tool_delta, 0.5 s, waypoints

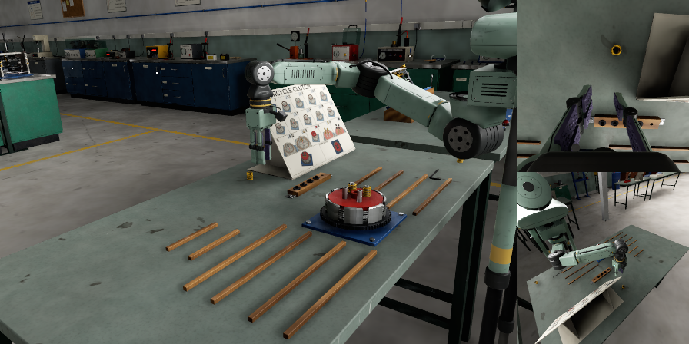R -1 370 1275, 1 100 -1, 59 0 81, 36. Base. Camera 468, -1 31 95, 100 4 0

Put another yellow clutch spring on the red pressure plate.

R588518507500502564500 B500500500
